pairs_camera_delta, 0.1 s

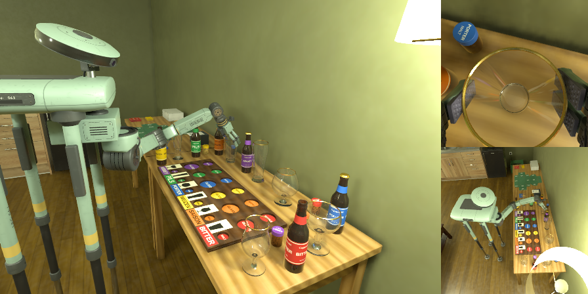R 69 -34 1549, 38 70 61, 65 26 -71, 89. Base. Camera 602, 2 -95 -33

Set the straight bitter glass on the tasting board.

position x=+0 y=-9 z=-3 rotation rx=-0.1 ry=+0.0 rz=+0.0 grip=-12
